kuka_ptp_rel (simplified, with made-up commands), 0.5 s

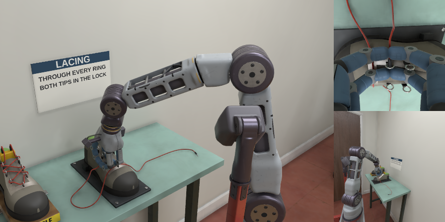R joints -50 6 108 -12 53 46, 673 357 92, 27 6 -96, 95 16 27, 0, tips 18 -7 130, 18 6 130, -18 7 132, -18 -6 132. Torso joints 174. Base. Camera -189 696 697, 76 -51 -41, -55 -84 2

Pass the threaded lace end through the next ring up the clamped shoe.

PTP_REL {A1 2.46, A2 -0.30, A3 -0.55, A4 3.51, A5 2.36, A6 -9.67}
